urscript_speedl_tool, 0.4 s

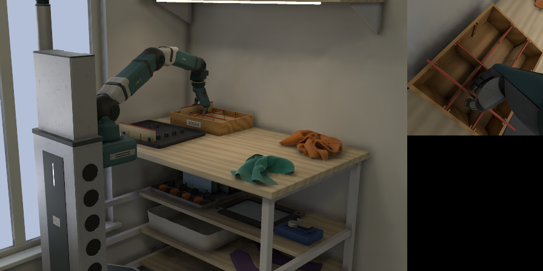R -26 529 2516, -38 78 49, 59 62 -52, 25, tips 15 25 125, 21 65 126, 4 65 125. Base. Camera 587, 0 25 97, 100 -1 0

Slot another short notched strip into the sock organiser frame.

speedl(in_tool([0.004, -0.032, -0.029, 0.00, 0.00, 0.00]), a=5)
rq_move(207)
set_thumb([0.000, 0.003, 0.000])
set_index([0.000, 0.000, 0.000])
set_middle([0.000, 0.000, 0.000])
set_base([0.000, 0.000, 0.000])
